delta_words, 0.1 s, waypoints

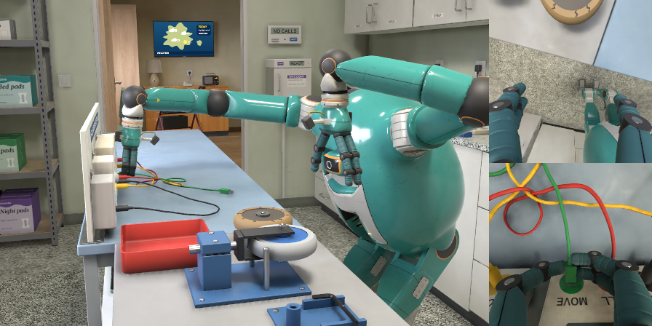R -355 348 1515, -14 99 -3, 25 0 -97, 7, tips 0 -14 129, 12 8 130, -12 13 131. L 197 256 1135, 0 100 0, -42 0 91, 126, tips 0 75 145, 12 -74 147, -12 -74 147. Base. Camera 1260, 0 20 98, 100 1 0

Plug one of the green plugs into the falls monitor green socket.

R left 10 up 1 near 2 tipaway 0 close 7t500519485i500483490m500482489 L left 1 B500500500
